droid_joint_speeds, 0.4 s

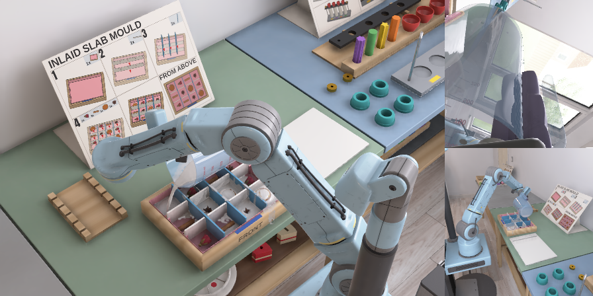R joints -29 34 6 91 -119 146 -47, 514 107 977, -3 -98 -22, 55 -20 81, 3. Torso joints 340. Base. Camera -342 743 2014, 53 -46 -71, -65 -76 0

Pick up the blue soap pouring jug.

[-0.08, 0.00, -0.10, -0.03, -0.05, 0.04, -0.09, 1.00, 0.000, 0.000, 0.000, 0.000]
